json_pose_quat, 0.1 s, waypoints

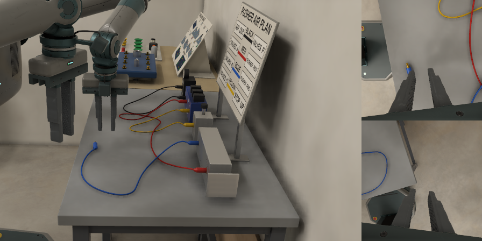R 439 -435 228, 0 0 -100, -29 -96 0, 28. L 442 -40 76, 0 12 -99, 99 14 1, 28. Base. Camera 711 -1226 604, -3 92 -38, 100 7 7
{"right": {"position": [0.439, -0.435, 0.228], "rotation": [0.001, 0.989, -0.148, 0.001], "gripper": 0.028}, "left": {"position": [0.442, -0.040, 0.076], "rotation": [0.039, -0.654, -0.755, -0.044], "gripper": 0.028}, "base": [0.000, 0.000, 0.000]}

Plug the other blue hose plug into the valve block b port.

{"right": {"position": [0.440, -0.435, 0.228]}, "left": {"position": [0.407, -0.040, 0.072], "rotation": [0.048, -0.608, -0.792, -0.039]}}
